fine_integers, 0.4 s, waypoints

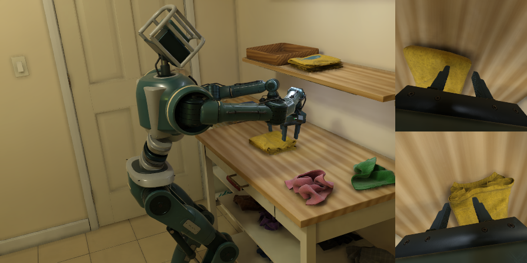R 561 -43 833, -6 16 -99, -100 1 6, 52. L 569 91 837, -4 -17 -98, 100 -2 -4, 53. Base. Camera -388 -1562 1524, 30 89 -33, 93 -35 -9
56146,-4328,83329,-21490,21789,2408,5225,56928,9104,83694,21694,21244,-2296,5286,0,0,0

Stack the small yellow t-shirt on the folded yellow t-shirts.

56645,-3755,80597,-21527,21747,2388,5225,56588,9235,80776,21611,21462,-2252,5286,-1,4,1
